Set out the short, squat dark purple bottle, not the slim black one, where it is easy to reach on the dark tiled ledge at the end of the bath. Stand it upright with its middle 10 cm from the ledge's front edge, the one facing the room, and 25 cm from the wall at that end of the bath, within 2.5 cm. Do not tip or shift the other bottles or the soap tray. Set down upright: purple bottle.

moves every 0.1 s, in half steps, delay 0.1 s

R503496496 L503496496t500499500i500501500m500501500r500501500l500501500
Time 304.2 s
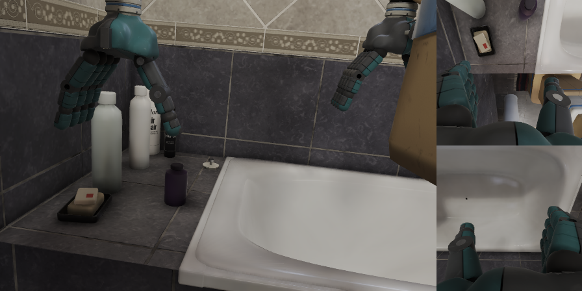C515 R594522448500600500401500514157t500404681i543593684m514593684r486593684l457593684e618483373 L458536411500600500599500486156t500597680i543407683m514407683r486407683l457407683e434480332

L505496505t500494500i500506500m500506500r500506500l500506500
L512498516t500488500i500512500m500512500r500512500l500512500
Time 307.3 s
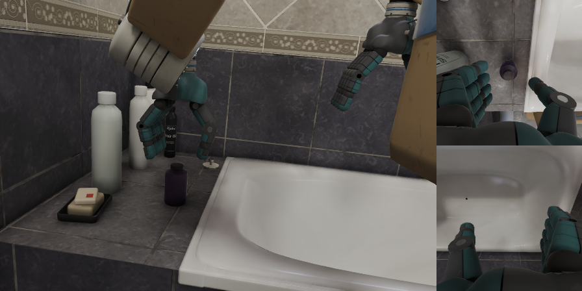C515 R594522448500600500401500514157t500404681i543593684m514593684r486593684l457593684e618483372 L480565455500600499599500486086t500557680i543445684m514445684r486445684l457445684e482502372

L502560500t500498500i500502500m500502500r500502500l500502500
L502550498t500495500i500505500m500505500r500505500l500505500
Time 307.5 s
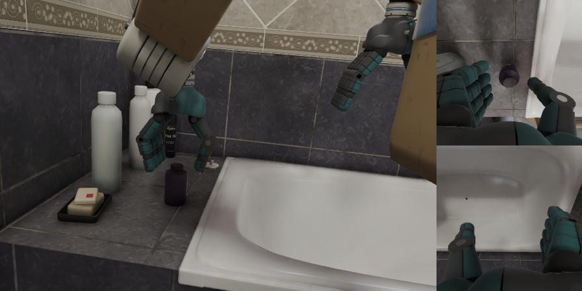C515 R594522448500600500401500514157t500404681i543593684m514593684r486593684l457593684e618483372 L480572455500600499599500486082t500555680i543447684m514447684r486447684l457447684e484503373

L503536496t500493500i500508500m500508500r500508500l500508500
L503522496t500488500i500512500m500512500r500512500l500512500
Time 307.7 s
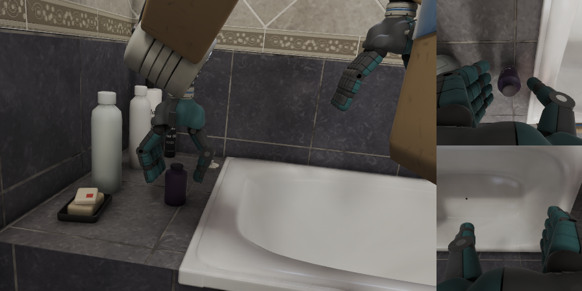C515 R594522448500600500401500514157t500404681i543593684m514593684r486593684l457593684e618483372 L480577455500600499599500486081t500554680i543448684m514448684r486448684l457448684e485503373

L501510496t500488500i500512500m500512500r500512500l500512500
L501502496t500488500i500512500m500512500r500512500l500512500
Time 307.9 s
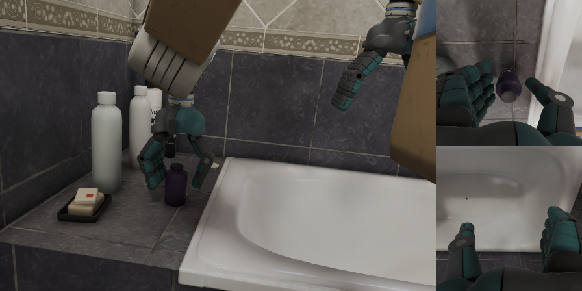C515 R594522448500600500401500514157t500404681i543593684m514593684r486593684l457593684e618483372 L480580455500600499599500486071t500550680i543454684m514454684r486454684l457454684e486504373

Lt500488500i500512500m500512500r500512500l500512500
Lt500496500i500501500m500501500r500501500l500501500
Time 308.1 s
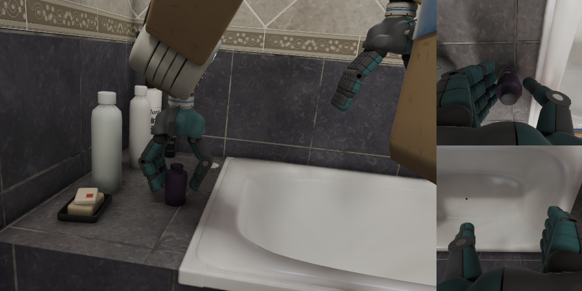C515 R594522448500600500401500514157t500404681i543593684m514593684r486593684l457593684e618483372 L480581456500600500599500486057t500544681i543461684m514461684r486461684l457461684e487504373

L503494496t500496499i500501499m500501499r500501499l500501499
Lt500492498i500501499m500501499r500502499l500501499
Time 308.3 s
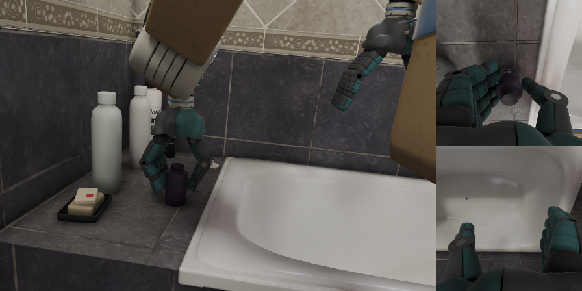C515 R594522448500600500401500514157t500404681i543593684m514593684r486593684l457593684e618483372 L480581455500600500599500486048t500540681i543466684m514466684r486466684l457466684e487504373

Lt500488497i500505499m500505499r500506499l500505499
hold
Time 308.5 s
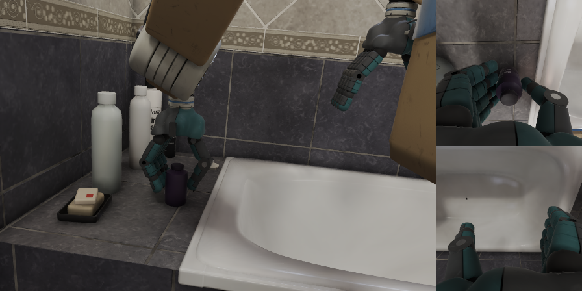C515 R594522448500600500401500514157t500404681i543593684m514593684r486593684l457593684e618483372 L480581455500600500599500486048t500539680i543465683m514465683r486465683l457465683e487504373

Lt500488497i500506499m500506499r500507499l500506499
Li500506499m500506499r500507499l500506499
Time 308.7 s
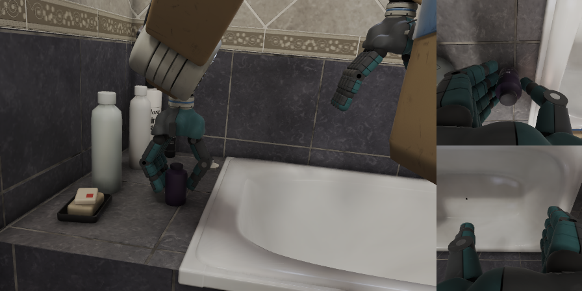C515 R594522448500600500401500514157t500404681i543593684m514593684r486593684l457593684e618483372 L480581455500600500599500486045t500537680i543466683m514466683r486466683l457466683e487504373

Lm500506499r500507499
L501486494i500506499
L499474492
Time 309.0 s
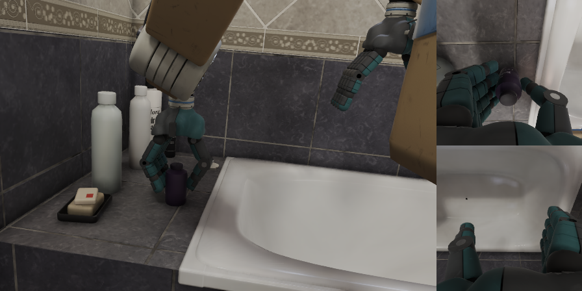C515 R594522448500600500401500514157t500404681i543593684m514593684r486593684l457593684e618483372 L480581455500600500599500486044t500537680i543466683m514467683r486466683l457467683e487504373

L492460476
L482448450
